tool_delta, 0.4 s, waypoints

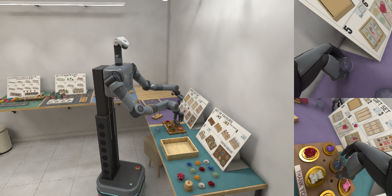R 278 810 1530, 0 100 -2, 69 1 73, 59, tips 17 9 124, 27 84 125, 6 84 125, -13 40 67. L 396 838 1969, 0 100 0, -92 0 39, 41, tips 16 -19 123, 26 -77 124, 6 -75 124, -13 -40 61. Base. Camera 871, 0 35 94, 100 1 0

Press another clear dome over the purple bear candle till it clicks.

R519464473500501520506t500497500i500503500m500503500r500500500 L514567447499500501486t502484497i499509499m500508498r500499496 B500500500
